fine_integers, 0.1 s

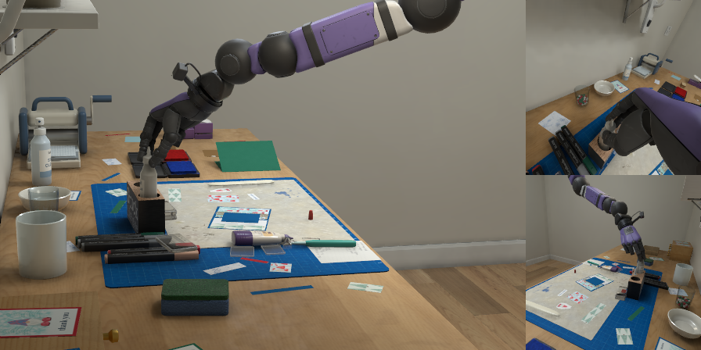R 240 631 882, -19 40 -90, 91 41 0, 13, tips 16 34 122, 24 62 122, 6 61 123, -8 29 64, -17 31 57. Camera -1268 766 1240, 95 -21 -25, -21 -98 2
24018,63097,88160,-14840,-22956,-3415,1285,1629,3366,12203,2427,6169,12244,646,6133,12303,-807,2866,6392,-1725,3126,5656

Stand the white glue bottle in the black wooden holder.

24069,63011,86760,-14855,-22948,-3427,25,1717,4741,11764,2291,5524,12080,613,5381,12012,-869,2913,6295,-1639,3127,5683
